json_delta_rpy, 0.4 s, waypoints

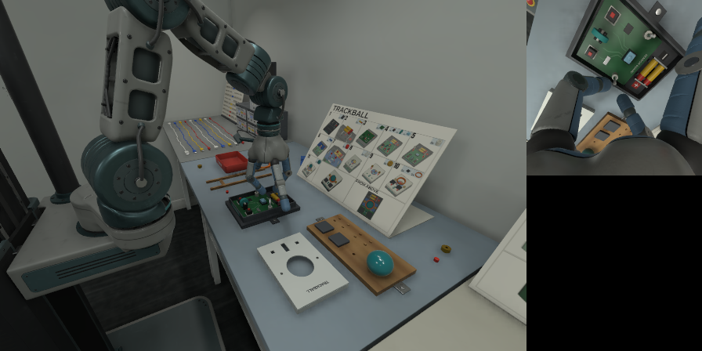R 445 -46 892, 0 0 -100, 99 -14 0, 19, tips 0 -19 157, 124 0 139, 0 19 157, -124 0 139. Base. Camera 185 -572 1224, 37 81 -45, 90 -43 -2

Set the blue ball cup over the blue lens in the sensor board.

{"arm": {"position": {"x": 0.3, "y": 0.1, "z": 4.3}, "thumb": {"thumb_x": 0.0, "thumb_y": -0.2, "thumb_z": 0.0}, "index": {"index_x": 0.1, "index_y": 0.0, "index_z": -0.3}, "middle": {"middle_x": 0.0, "middle_y": -0.1, "middle_z": 0.0}, "ring": {"ring_x": -0.2, "ring_y": 0.0, "ring_z": -0.4}}, "base": {"forward": -0.1, "left": 0.0, "turn_left": 0.0}}
